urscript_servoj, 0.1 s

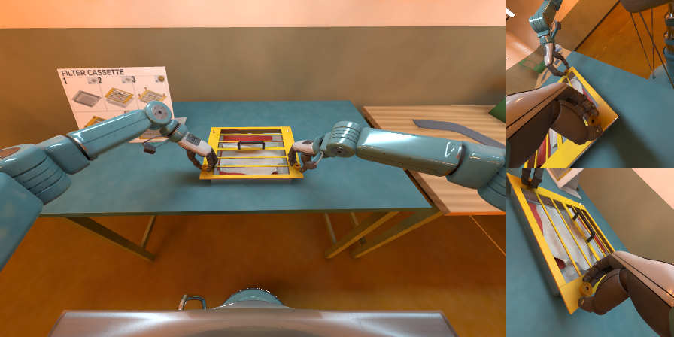R joints 82 45 -93 101 54 -49 42, 540 -163 56, -1 0 -100, 90 44 -1, 27, tips 11 25 124, 24 67 125, 7 67 125. L joints 78 36 -81 67 113 -69 -73, 536 171 56, 0 -1 -100, 9 100 -1, 17, tips 15 -28 124, 25 -59 125, 6 -60 125. Torso joints 329. Base. Head 0 50. Camera 137 -1 521, 64 0 -77, 0 -100 0
servoj([1.4354, 0.7918, -1.6267, 1.7656, 0.9397, -0.8630, 0.7309]) # right
rq_move(183) # right
set_thumb([0.011, 0.025, 0.124]) # right
set_index([0.024, 0.067, 0.125]) # right
set_middle([0.007, 0.067, 0.125]) # right
servoj([1.3643, 0.6232, -1.4125, 1.1686, 1.9730, -1.1963, -1.2811]) # left
rq_move(211) # left
set_thumb([0.015, -0.028, 0.124]) # left
set_index([0.025, -0.059, 0.125]) # left
set_middle([0.006, -0.060, 0.125]) # left
set_torso([0.329])
set_base([0.000, 0.000, 0.0000])
set_head([0.0004, 0.8715])

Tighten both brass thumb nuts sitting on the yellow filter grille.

servoj([1.4956, 0.8033, -1.6952, 1.6679, 1.2881, -0.6902, 0.2094]) # right
rq_move(174) # right
set_thumb([0.014, 0.025, 0.125]) # right
set_index([0.024, 0.070, 0.125]) # right
set_middle([0.007, 0.069, 0.125]) # right
servoj([1.3664, 0.6206, -1.4122, 1.1596, 1.9728, -1.2010, -1.2850]) # left
rq_move(251) # left
set_thumb([0.011, -0.045, 0.119]) # left
set_index([0.023, -0.051, 0.123]) # left
set_middle([0.005, -0.046, 0.119]) # left
set_head([-0.0024, 0.8717])
